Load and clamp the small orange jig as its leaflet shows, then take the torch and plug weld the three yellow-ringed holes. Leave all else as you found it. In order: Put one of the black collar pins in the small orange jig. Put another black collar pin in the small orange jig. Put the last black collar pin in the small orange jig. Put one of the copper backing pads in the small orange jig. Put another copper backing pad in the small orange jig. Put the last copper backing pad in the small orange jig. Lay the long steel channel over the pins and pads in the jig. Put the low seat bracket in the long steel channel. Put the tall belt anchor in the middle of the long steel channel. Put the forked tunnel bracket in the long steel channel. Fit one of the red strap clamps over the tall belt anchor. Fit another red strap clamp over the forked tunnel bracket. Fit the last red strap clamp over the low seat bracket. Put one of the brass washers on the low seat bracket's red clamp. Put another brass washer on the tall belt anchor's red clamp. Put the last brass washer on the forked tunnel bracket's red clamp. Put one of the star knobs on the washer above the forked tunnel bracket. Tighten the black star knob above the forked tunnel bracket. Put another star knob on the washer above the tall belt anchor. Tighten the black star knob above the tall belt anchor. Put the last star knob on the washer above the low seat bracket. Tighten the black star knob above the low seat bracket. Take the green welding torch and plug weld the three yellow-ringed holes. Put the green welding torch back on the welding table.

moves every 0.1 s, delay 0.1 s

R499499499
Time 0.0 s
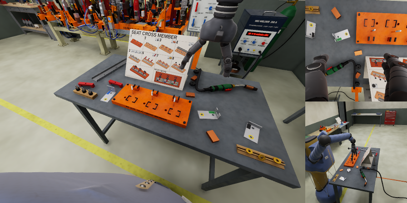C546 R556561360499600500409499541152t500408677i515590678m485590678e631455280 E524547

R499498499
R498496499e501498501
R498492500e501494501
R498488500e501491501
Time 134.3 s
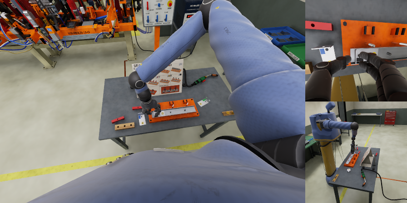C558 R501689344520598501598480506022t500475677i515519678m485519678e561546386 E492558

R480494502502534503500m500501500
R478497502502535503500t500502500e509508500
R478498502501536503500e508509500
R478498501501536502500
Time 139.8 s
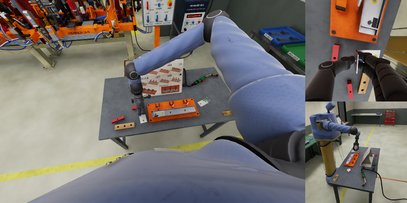C558 R480688347504599486528486405000t500487675i515507677m485507677e569560385 E492558

R542476500501466498500
R547481500501463497500
R548484500500461497500e520471496
R547484500499461496500
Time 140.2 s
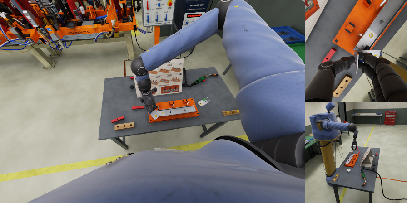C558 R498678347511599492570487430000t500487675i515507677m485507677e577546384 E492558

R548484500499462495500
R548485500498462494500
R546486500497463494500
R544491499497465494500e519485493
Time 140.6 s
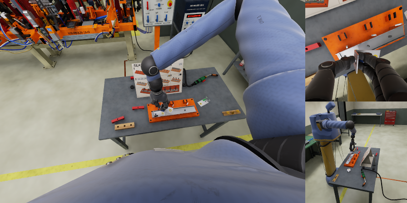C558 R518673348519598499596481478000t500487675i515507677m485507677e586536382 E492558

R534506499497473494500e511499497
R522521499498482495500e504513501
R510529500499491497500e499521503
R503529499
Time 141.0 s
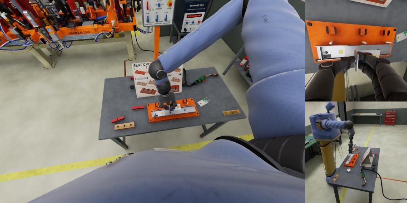C558 R531678348525597503596475513000t500487675i515507677m485507677e591535381 E492558

R499523499500499499500
R500517498
R500508498
hold
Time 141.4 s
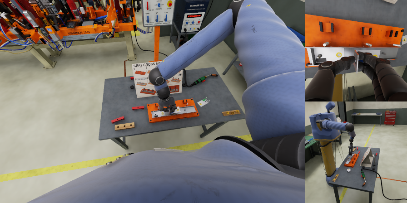C558 R532688348526596503595474514000t500487675i515507677m485507677e589544382 E492558

hold
hold
hold
R498501499501500498500
R498503499502500496500
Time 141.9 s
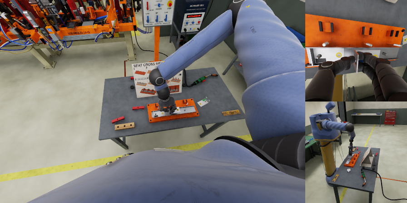C558 R532688348526597504595474514000t500487675i515507677m485507677e589544382 E492558

R498505499501500496500
R498506499
R500506499500500500500
R500506499500500502500
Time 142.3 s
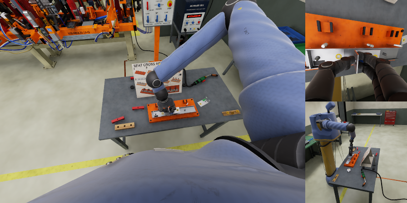C558 R532691348530595505594470514000t500487675i515507677m485507677e584547383 E492558

R501505499500500505500
R501505499500500507500
R501504499499500506500
R500504499499500504500
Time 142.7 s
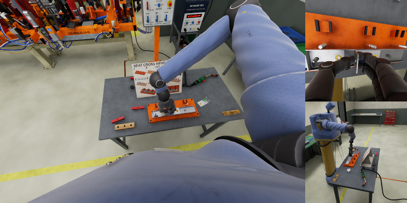C558 R532694348524597504596476514000t500487675i515507677m485507677e591549382 E492558

R499501499500500502500
hold
hold
R499499499t500512495i500489496m500490496
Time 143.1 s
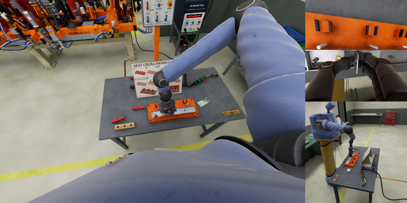C558 R532695348520598504597479514000t500487675i515507677m485507677e596550380 E492558

Rt500504499i500496499m500496499
Rt500499500i500501500m500501500
Rt500498500i500502500m500502500
R499500499t500497499i500503499m500503499
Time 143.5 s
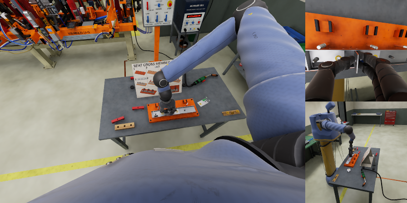C558 R532695348520598504597479514000t500486676i515509678m485509677e596550380 E492558

hold
Rt500498500m500501500
hold
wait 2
R499487498t500492502i500508501m500508501
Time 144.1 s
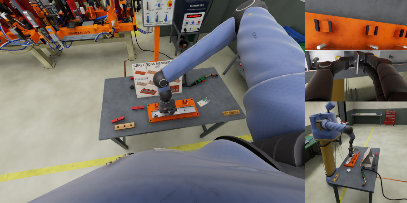C558 R532695348520598504597479514004t500484675i515511677m485511677e596550380 E492558

R500474499t500489502i500509501m500509501
R503461500501503501500t500494501e516469494
R509457502501509501500t500500501e525464490
R523468507502520503500m500502500
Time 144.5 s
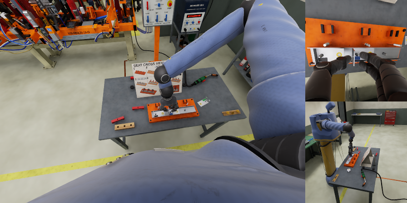C558 R533683348519598504597481511021t500476676i515519678m485519678e598542379 E492558

R535483513504531504500t500502500
R543496516504537505500
R544500517504539505500e571504461
R543503517504539505500i500501500e568503458
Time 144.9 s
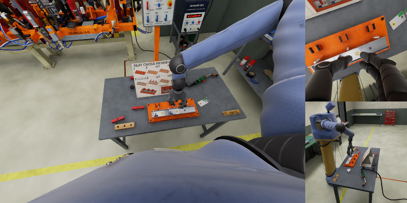C558 R548677355514599501593487467019t500478677i515520678m485520678e622536369 E492558

R543502516503539505500
R543502516503539504500
R543502516502539504500
R544502516501539504500e549509452
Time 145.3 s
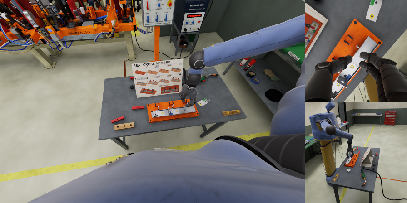C558 R566679362507600499561495421019t500478676i515521678m485520678e648538351 E492558

R544502516501539504500e545507452
R544502517500539503500e539507455
R543503517499539503500e534507458
R543503517499539503500e528510461
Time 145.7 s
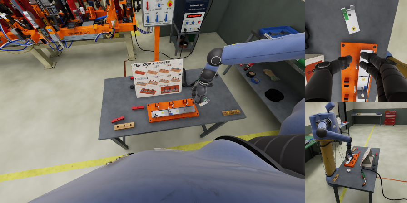C558 R585680369500600497508497400020t500478676i515521678m485520678e666541333 E492558

R543502516498539503500e524509464
R544502516497539503500e522508466
R544501517497539502500e517505472
R543503516496538502500
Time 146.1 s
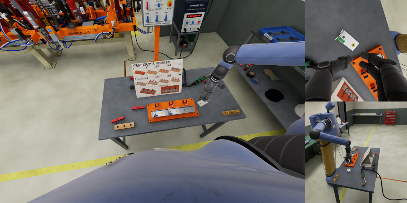C558 R603682377493600494453492412020t500478676i515521678m485520678e677544317 E492558

R541503516495537502500
R535508513495531502500e508513487
R526514510497523501500e504513494
R514518504498513500500e499512500
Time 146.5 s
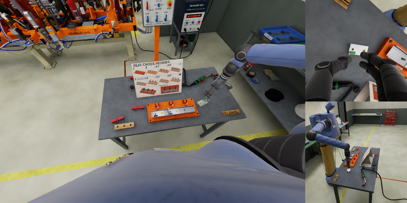C558 R619685383486599492417484446020t500478676i515521678m485520678e681547309 E492558

R504515501500505499500e498508506
R499509499e498505505
Re499501501
hold
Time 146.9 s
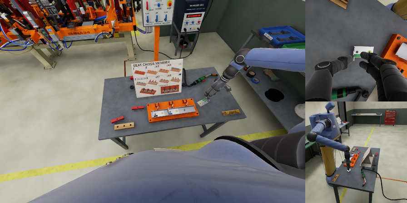C558 R622691384486599492413484453020t500478676i515521678m485520678e681550310 E492558

hold
hold
hold
R500506499
R501514498
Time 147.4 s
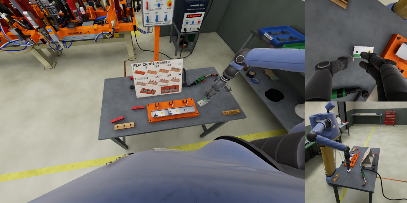C558 R622691384486599493413485453020t500478676i515521678m485520678e681550310 E492558

R500517498
R499516499
R499517499
R500517498
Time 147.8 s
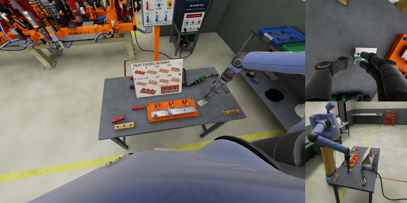C558 R622698384486599492413484453020t500478676i515521678m485520678e680552312 E492558

R499514498
R499510498
R499504499
hold
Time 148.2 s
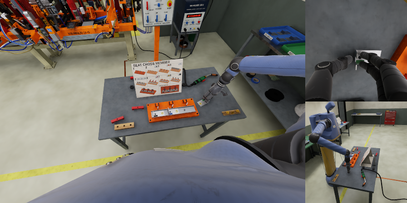C558 R622704383486599492413484453019t500478676i515521678m485520678e678555314 E492558

R499500499
Rt500499501
Rt500503501i500497500m500496500
Ri500496500m500495500
Rt500504500m500495500
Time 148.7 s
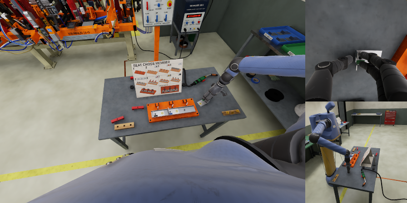C558 R622704384487599493413485453018t500480676i515520678m485520678e679555314 E492558

Rt500505500i500496500m500495500
Rt500505500i500496500m500495500
Ri500496500m500495500
Rt500504500i500496500m500495500
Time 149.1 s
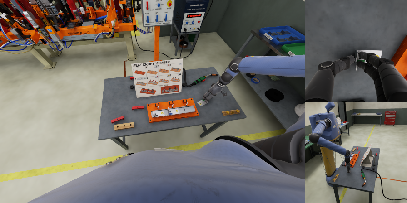C558 R622705384487599493413485453006t500486676i515516678m485514678e678555314 E492558

Rt500504500i500496500m500495500
Rt500499500i500496500m500499499
Ri500496500m500500499
Rt500504498i500498499m500496498
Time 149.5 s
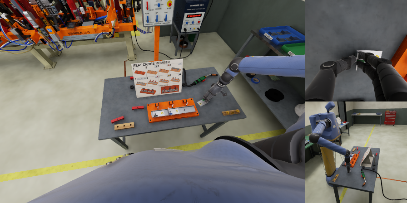C558 R622705384487599493413485452001t500488676i515511678m485511678e678555314 E492558

Rt500512496i500494497m500490497
Rt500519492i500488494m500485494
Rt500520490i500486493m500484493
Rt500518491m500484493
hold
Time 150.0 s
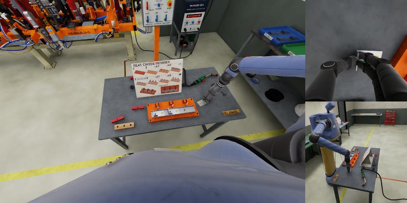C558 R622705384486599493413485453000t500490676i515510677m485509678e678555314 E492558

hold
R499487499
R498474498500499500500e504491493
R492465496502491500500e505488492
R484465491503482499500e503488497
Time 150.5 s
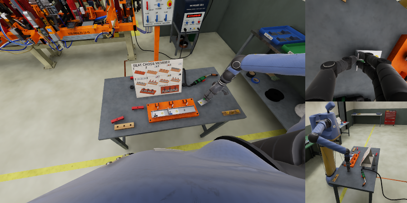C558 R622699383487599493414485451000t500490676i515510677m485509678e679553312 E492558

R476474488504472497500
R471484486504465497500
R468491485504462497500
R468491485503462497500
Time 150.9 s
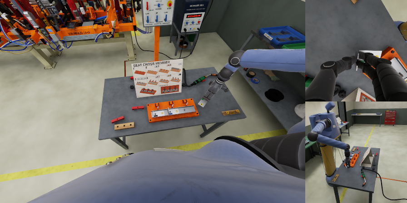C558 R612690379493600495442491419000t500490676i515510677m485509678e680549312 E492558

R469491483502462496500e490494519
R469490483502461496500e487491521
R469490484501462496500
R469491484500462496500
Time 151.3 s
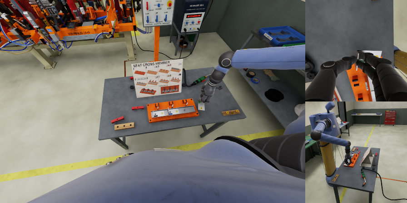C558 R599687372501600497494497400000t500490676i515510677m485509678e675547320 E492558

R469491484500462496500
R469491484499462495500e478493530
R469491484498462495500e473492534
R468490484497462495500e470492535
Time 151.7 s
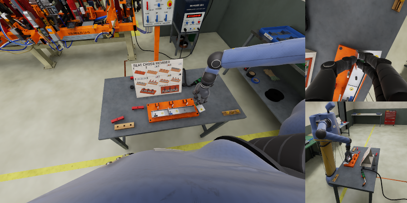C558 R587683366508600499548495412000t500490676i515510677m485509678e668544331 E492558

R469490484496462494500e470493534
R469490484496462494500e465494536
R469492484495463494500e461494537
R469492483495462494500e458495536
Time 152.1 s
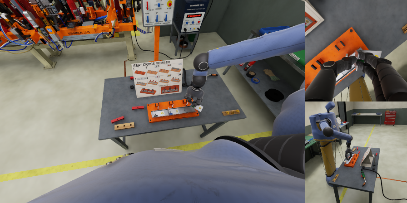C558 R575680360516599501586486452000t500490676i515510677m485509678e654541346 E492558

R469492484494463494500e455496535
R471494484493465494500e454496533
R477507488494473495500
R485521492496482496500
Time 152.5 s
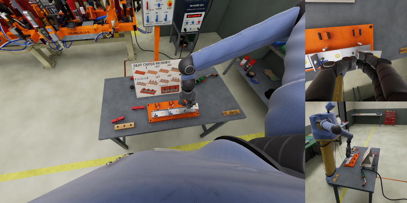C558 R563678354523597503597476502000t500490676i515510677m485509678e635538362 E492558

R492524496498491498500
R497518498
R500509498
hold
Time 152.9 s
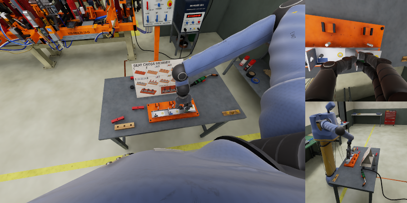C558 R560687352526597503595474515000t500490676i515510677m485509678e626545368 E492558

hold
hold
hold
hold
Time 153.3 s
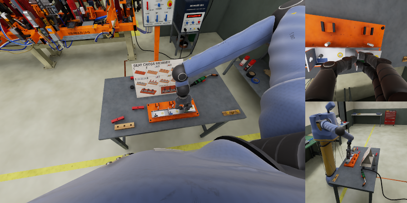C558 R560688352525597504596474514000t500490676i515510677m485509678e626546368 E492558

R498500500500499498500
R498503500499498496500
R498505499499498496500
R498506499499499498500
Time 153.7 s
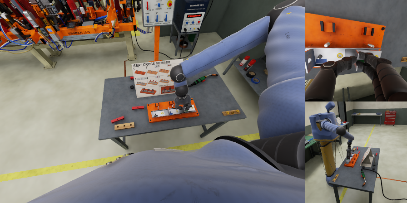C558 R560689353528596503594472516000t500490676i515510677m485509678e622546370 E492558

R499506499
R500506499500500502500
R501505498500500505500
R501505499499500507500
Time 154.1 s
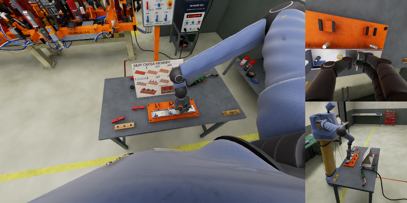C558 R560692353527596503595473517000t500490676i515510677m485510678e622549370 E492558

R501507499499500507500
R500508499499500505500
R499508500
hold
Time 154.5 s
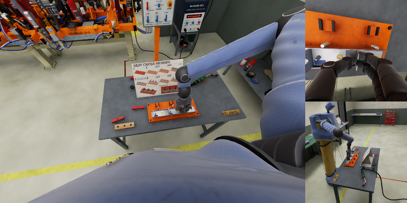C558 R561694353520598502596480517000t500491675i515511677m485510678e631550365 E492558

R498498499
hold
Rt500513494i500489496m500487495
Rt500505498i500496498m500496498
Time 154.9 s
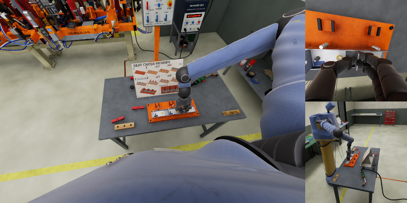C558 R561695353520598501597480517000t500491675i515511677m485510678e632551364 E492558

Rt500499500i500501500m500501500
Rt500498500i500502500m500502500
Rt500496500i500503500m500503500
R499499499t500496500i500503500m500503500
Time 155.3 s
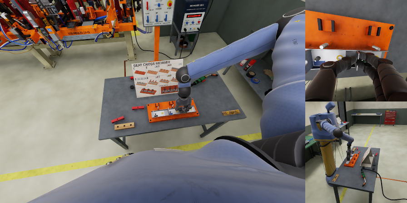C558 R561694353520598502597480517001t500489676i515514678m485512679e632551364 E492558

hold
Rt500497500i500500499
Ri500498499
hold
Ri500499500
Rt500498501
hold
R499497499t500493501i500504500m500505499
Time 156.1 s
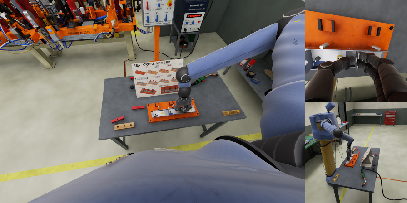C558 R561694353520598502597480517006t500486675i515514677m485515679e632551364 E492558

R499487499t500481502i500513501m500514500
R498474499t500482501i500513501m500513500
R493461499500503501500t500490501i500510501e505472496
R486456500501507501500t500499500i500505500
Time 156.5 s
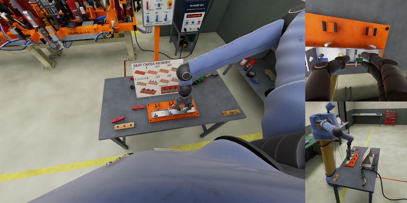C558 R560687353519598502597481517034t500469677i515525678m485526679e633547363 E492558

R467466502503517502500
R448481505504526503500
R435492507504532503500e450501528
R431497508504534504500e449504526
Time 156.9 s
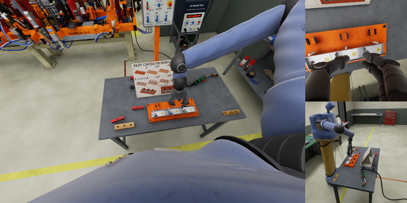C558 R544676355516599502598485488036t500470677i515528678m485528679e625539368 E492558

R431498507504535505500e452508521
R433498505504535505500e454511518
R432497506504536505500e454512516
R431498506503535505500e454513515
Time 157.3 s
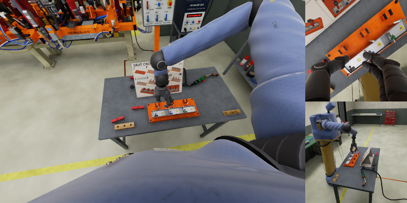C558 R516675358510599500580492441036t500470677i515528678m485528679e603541378 E492558

R432500506503535505500e455515512
R432497507503535505500
R435503505502534505500
R439503506501532505500e460516506
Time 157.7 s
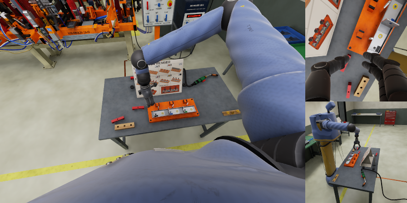C558 R488675361504600500541498409036t500470677i515528678m485528679e581546384 E492558

R454516504501524503500e468523503
R470527502501515503500e481527501
R485532500501508502500
R495532499
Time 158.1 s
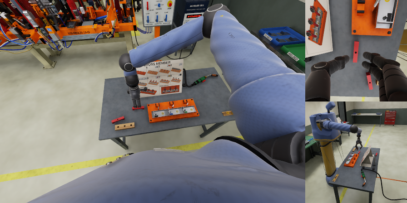C558 R471683363501600500511500401036t500470677i515528678m485528679e567554385 E492558

R499524500
R500519499
R500511498
hold
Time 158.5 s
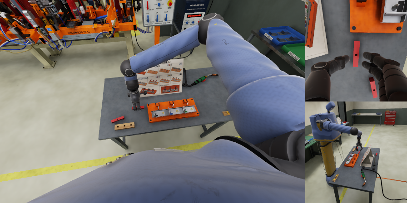C558 R470693362500600500510500400036t500470677i515528678m485528679e565562385 E492558

hold
hold
hold
R499509499
R499520499
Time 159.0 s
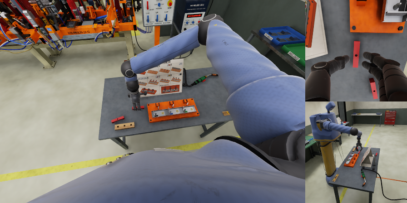C558 R470693363500600500510500400036t500470677i515528678m485528679e565563385 E492558

R499523499
R499517499
R500509499
hold
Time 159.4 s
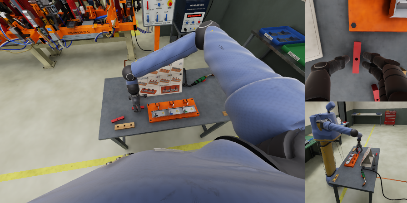C558 R470702363500600500510500400036t500470677i515528678m485528679e564569384 E492558

R499499499
hold
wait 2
Rt500505500i500496501m500494500
Ri500496501
